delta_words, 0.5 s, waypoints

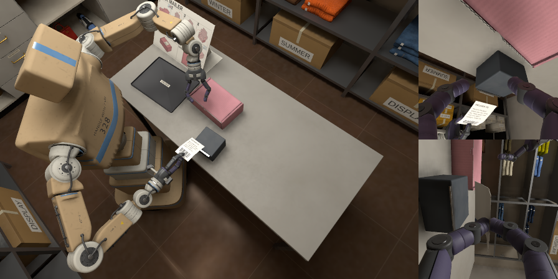R -206 971 356, 62 10 78, 7 -99 8, 0, tips 0 -5 145, 0 6 146. L -139 959 634, 1 85 -53, 100 1 3, 46, tips 0 32 146, 0 -31 147. Base. Camera 1125, -8 91 40, 100 9 0

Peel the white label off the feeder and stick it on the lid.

R right 27 up 2 away 81 tipaway 0t500519489i500472483 L right 9 down 2 away 19 ccw 7 close 21t500491500i500508500 B500500500
